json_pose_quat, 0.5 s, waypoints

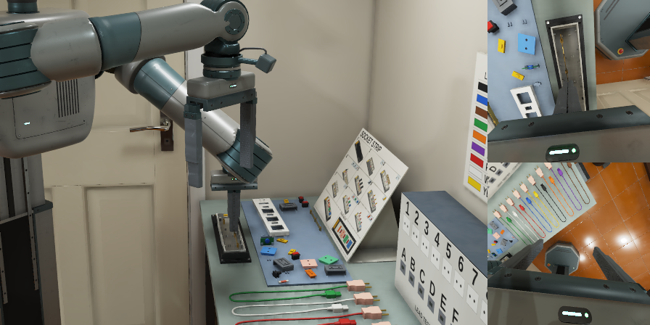R 625 -15 435, 0 0 -100, 0 -100 0, 128. L 211 531 44, 0 0 -100, -71 -71 0, 0. Base. Camera 1361 -894 803, -59 75 -30, 79 62 1
{"right": {"position": [0.625, -0.015, 0.435], "rotation": [0.001, 1.000, 0.000, -0.001], "gripper": 0.128}, "left": {"position": [0.211, 0.531, 0.044], "rotation": [0.001, -0.924, 0.382, 0.001], "gripper": 0.000}, "base": [0.000, 0.000, 0.000]}

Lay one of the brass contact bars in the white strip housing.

{"right": {"position": [0.626, -0.015, 0.435], "rotation": [0.000, 1.000, 0.000, -0.001]}, "left": {"position": [0.209, 0.533, 0.040], "rotation": [0.000, -0.923, 0.384, 0.000]}}
